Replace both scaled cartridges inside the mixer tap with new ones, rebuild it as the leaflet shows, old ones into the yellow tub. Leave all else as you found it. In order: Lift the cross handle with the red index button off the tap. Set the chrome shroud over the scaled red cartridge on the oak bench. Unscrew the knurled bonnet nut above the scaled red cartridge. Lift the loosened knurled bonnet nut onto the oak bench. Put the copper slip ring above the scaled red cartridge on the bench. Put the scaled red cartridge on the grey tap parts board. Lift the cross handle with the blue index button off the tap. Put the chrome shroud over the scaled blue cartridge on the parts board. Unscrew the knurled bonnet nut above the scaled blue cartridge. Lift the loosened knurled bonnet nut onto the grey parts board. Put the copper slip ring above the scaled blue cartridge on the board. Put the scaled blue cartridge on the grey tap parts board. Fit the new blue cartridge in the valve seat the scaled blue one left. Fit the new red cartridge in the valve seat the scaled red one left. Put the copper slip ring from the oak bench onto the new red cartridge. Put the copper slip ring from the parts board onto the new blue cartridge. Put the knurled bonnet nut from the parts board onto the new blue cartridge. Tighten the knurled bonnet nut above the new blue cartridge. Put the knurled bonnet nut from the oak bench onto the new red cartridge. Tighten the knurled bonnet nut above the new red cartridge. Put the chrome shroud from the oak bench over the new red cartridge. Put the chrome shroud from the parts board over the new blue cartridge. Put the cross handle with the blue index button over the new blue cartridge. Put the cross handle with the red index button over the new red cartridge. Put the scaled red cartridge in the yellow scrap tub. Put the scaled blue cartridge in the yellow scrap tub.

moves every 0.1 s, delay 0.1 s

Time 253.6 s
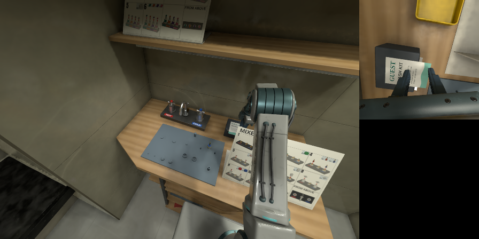C545 R591664394500600500485500401036e558562325 E520545

R442502501
R443503494
R445505487
R448506479
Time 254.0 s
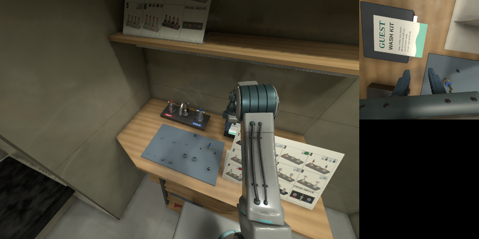C545 R568665394500600500485500401036e546558322 E520545

R453510472
R460514465
R470515465
R482512470
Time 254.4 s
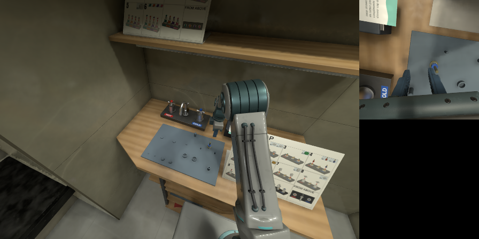C545 R550670383500600500485500401036e537552317 E520545

R492508481
R497504491
hold
hold
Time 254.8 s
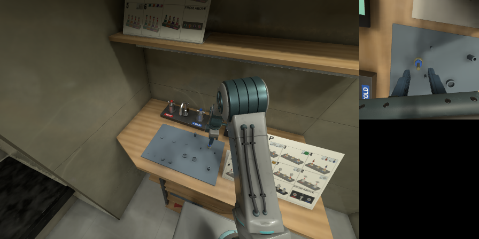C545 R547672376500600501485501401036e536551315 E520545

hold
R501511501
R501522502
R501526501499500500500
R500521501
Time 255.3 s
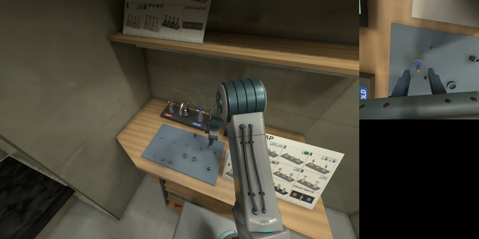C545 R547678377500600500485500401036e536555319 E520545

R500511500
R500504500
hold
R500500499500500500464
